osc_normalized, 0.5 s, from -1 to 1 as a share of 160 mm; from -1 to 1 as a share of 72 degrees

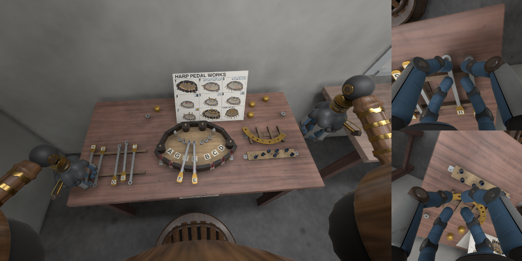R 493 -573 223, 0 0 -100, 31 95 0, 28, tips 0 -24 179, 24 0 179, 0 24 179, -24 0 179. L 401 500 71, 0 -1 -100, -57 82 -1, 28, tips 0 24 179, 24 0 179, 0 -24 179, -24 0 179. Base. Head -4 58. Camera 102 -5 935, 53 -4 -85, -8 -100 0

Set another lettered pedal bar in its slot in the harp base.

[0.002, 0.002, 0.000, 0.000, 0.000, 0.000, 0.70, 0.000, 0.000, 0.000, 0.000, 0.000, 0.000, 0.000, 0.000, 0.000, 0.000, 0.000, 0.000, -0.034, 0.172, -0.103, 0.000, 0.002, 0.145, 0.71, 0.000, 0.000, 0.000, 0.000, 0.000, 0.000, 0.000, 0.000, 0.000, 0.000, 0.000, 0.000, 0.000, 0.000, 0.000, 0.000, 0.000]
